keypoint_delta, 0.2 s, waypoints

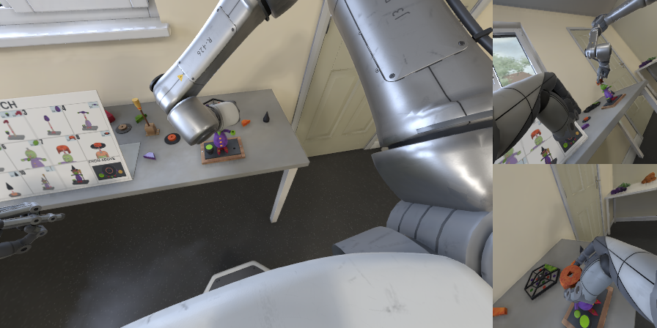R -94 368 485, -39 64 66, 88 6 46, 31, tips 13 16 134, 16 78 135, 7 48 68, -11 47 60. L -441 408 150, 45 62 64, -30 78 -55, 0, tips 23 -48 87, 19 -52 134, 7 -47 80, -11 -44 71. Base. Camera 550, 0 80 60, 100 0 0

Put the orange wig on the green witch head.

R500507500515503509489501494t499522496i502479495m500500500r500500500 L500500500t500500500i500500500m500500501r500500500 B500500500
